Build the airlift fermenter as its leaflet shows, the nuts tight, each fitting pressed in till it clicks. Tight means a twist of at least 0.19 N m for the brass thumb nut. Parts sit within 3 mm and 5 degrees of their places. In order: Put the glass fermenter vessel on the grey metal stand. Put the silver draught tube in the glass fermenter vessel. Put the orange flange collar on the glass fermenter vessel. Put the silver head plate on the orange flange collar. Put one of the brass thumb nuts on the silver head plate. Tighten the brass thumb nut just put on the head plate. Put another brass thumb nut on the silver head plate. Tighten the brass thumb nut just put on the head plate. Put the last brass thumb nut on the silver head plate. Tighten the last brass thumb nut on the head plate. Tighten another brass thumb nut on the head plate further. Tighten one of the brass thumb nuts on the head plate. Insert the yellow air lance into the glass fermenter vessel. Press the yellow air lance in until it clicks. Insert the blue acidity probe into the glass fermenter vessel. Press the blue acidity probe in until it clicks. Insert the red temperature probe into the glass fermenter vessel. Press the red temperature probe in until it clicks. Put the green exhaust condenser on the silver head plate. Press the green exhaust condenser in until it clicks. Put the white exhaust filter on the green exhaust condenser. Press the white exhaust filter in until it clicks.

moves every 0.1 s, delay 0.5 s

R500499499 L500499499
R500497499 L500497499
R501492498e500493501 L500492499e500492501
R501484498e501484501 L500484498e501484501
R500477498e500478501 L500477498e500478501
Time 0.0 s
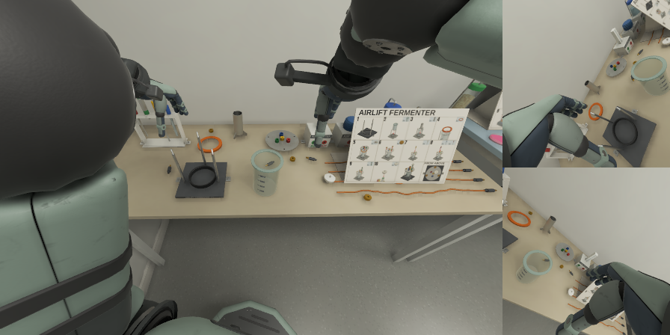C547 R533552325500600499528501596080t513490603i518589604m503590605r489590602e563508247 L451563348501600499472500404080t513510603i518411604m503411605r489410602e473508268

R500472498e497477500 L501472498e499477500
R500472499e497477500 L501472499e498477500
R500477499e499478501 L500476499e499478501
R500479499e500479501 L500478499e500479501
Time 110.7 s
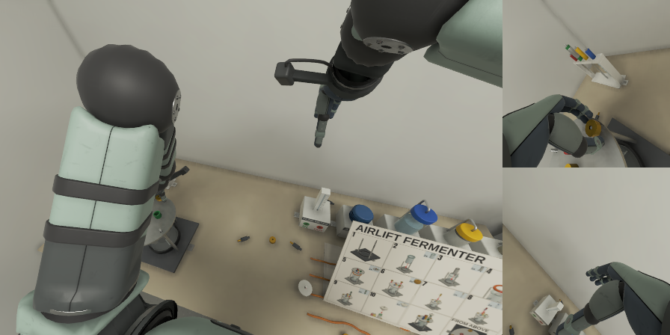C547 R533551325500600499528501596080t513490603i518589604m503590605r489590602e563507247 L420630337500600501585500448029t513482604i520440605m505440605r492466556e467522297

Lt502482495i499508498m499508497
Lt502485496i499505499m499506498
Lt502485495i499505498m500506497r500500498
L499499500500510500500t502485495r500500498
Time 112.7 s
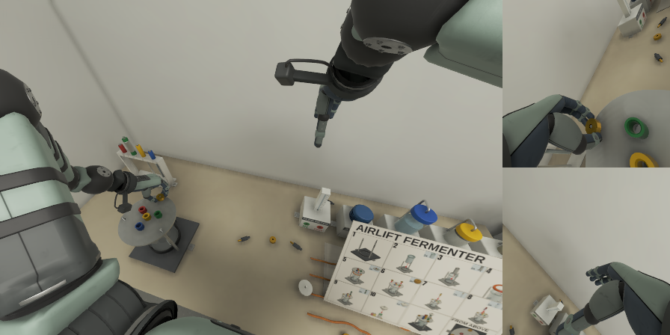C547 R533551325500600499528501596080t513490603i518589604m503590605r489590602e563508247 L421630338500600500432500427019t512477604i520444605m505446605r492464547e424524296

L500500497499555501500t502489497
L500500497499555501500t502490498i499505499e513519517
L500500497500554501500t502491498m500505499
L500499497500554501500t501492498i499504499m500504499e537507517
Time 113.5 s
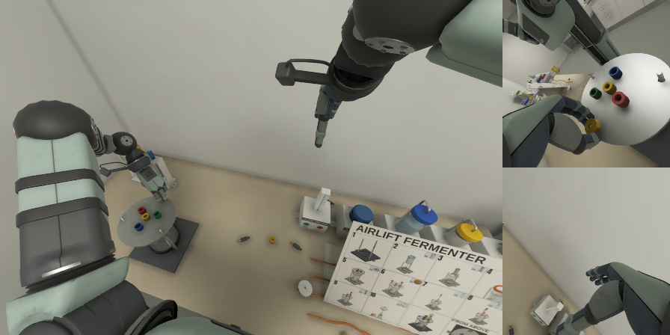C547 R533552325500600499528501596080t513490603i518589604m503590605r489590602e563507247 L421630337500600500436500577018t512477604i520445605m505447605r492464547e425543311

L499499499500525500500t500498500i500501500r500500501
L499499499500511500500t499500500i500501500m500501500r500500499
Li500500499m500499500
Lt499501500i500499500
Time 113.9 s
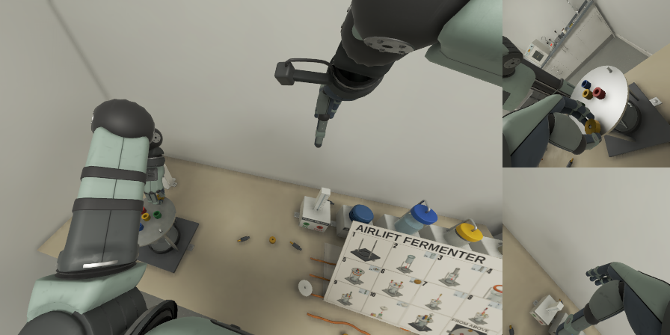C547 R533551325500600499528501596080t513490603i518589604m503590605r489590602e562507247 L420630337500600500506500600019t512477604i520445605m505446605r492464547e452547317

Lm500499500
Lt500502499i500498500m500498499
Lt501505500i500495500m500493500r500500501
Lm500492500r500501504
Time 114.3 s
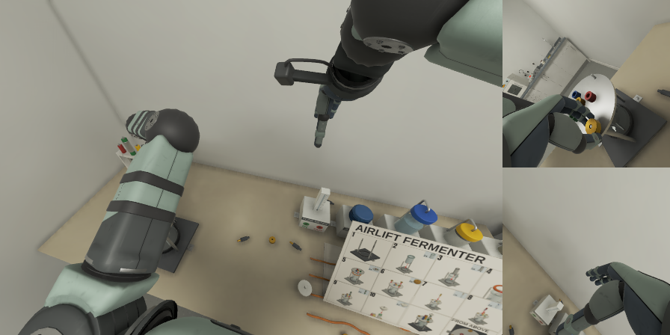C547 R533551325500600499528501596080t513490603i518589604m503590605r489590602e562507247 L420630337500600499529501596020t512478605i520444605m505446605r492464548e463550317

Lt501503500m500495500r500502505
Lt501501500m500499500r500502505
L501500497501490500500r500501504
L501500497501477500500r500500503
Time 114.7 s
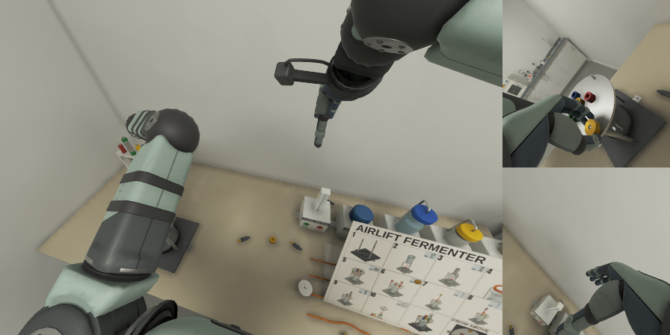C547 R533551325500600499528501596080t513490603i518589604m503590605r489590602e563507247 L420630337500600499529501596024t511480604i520442605m505443605r492464547e463550317

L500500498500463500500
L499500499500453500500
L499499499500446500500
L500499498500445500500
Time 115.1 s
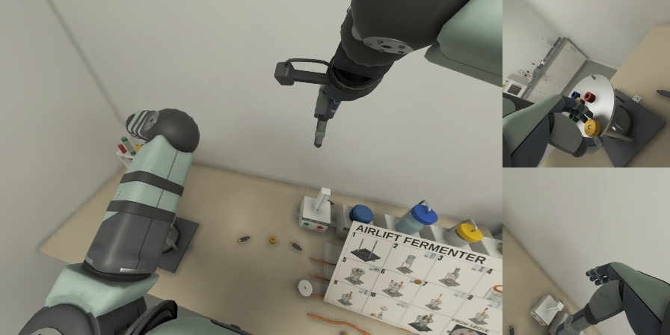C547 R533551325500600499528501596080t513490603i518589604m503590605r489590602e562507247 L420630337500600500524500597033t512483604i520438605m505437605r492467553e461549317

L502499497500445500500
L503499498501445500500
L502499498500445500500
L501499499500445500500
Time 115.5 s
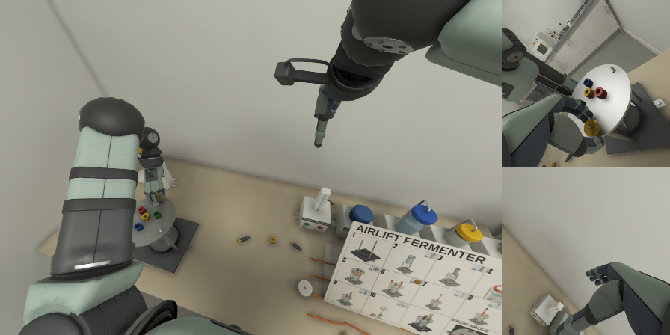C547 R533551325500600499528501596080t513490603i518589604m503590605r489590602e563507246 L420631337500600500472500596033t512483604i520438605m505437605r492466555e440544315

L500499499500445500500
L500499499501445500500
L500499499501445500500e493479473
L501498499500445500500
